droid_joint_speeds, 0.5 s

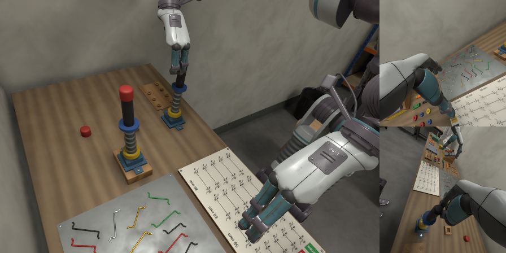R joints -11 96 14 121 116 -50 -47, 491 -362 229, 0 0 -100, 37 93 0, 0, tips 21 55 148, 33 67 153, 8 62 151. L joints 65 47 -49 132 41 -100 62, 586 144 254, 0 0 -100, -100 0 0, 119, tips 21 13 152, 30 -130 154, 6 -130 154. Torso joints 539. Base. Camera 874 215 644, -46 -56 -69, -83 55 11

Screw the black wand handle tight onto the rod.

[-0.03, 0.03, 0.01, -0.01, 0.04, 0.03, -0.04, 0.65, -0.005, -0.093, 0.024, 0.006, 0.064, 0.011, 0.004, 0.065, 0.014, 0.00, 0.00, 0.00, -0.01, 0.00, 0.01, -0.01, 0.00, 0.000, 0.000, 0.000, 0.000, 0.000, 0.000, 0.000, 0.000, 0.000, 0.000, 0.000, 0.000, 0.000]
